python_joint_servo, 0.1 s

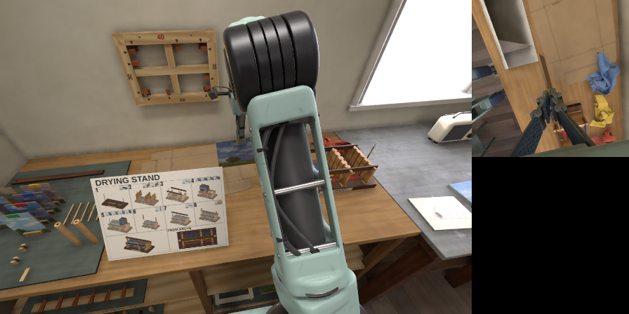R joints -17 31 -21 79 9 72 85, 580 18 312, 0 -3 -100, 100 1 0, 3. Torso joints 453. Base. Camera 3 123 746, 74 -11 -67, -15 -99 0
arm.servo_j([-0.298, 0.544, -0.373, 1.381, 0.165, 1.252, 1.480])
arm.gripper.move(0.003)
torso.move(0.453)
base.move(0.000, 0.000, 0.000)

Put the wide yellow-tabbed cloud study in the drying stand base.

arm.servo_j([-0.286, 0.538, -0.375, 1.392, 0.165, 1.246, 1.464])
arm.gripper.move(0.000)
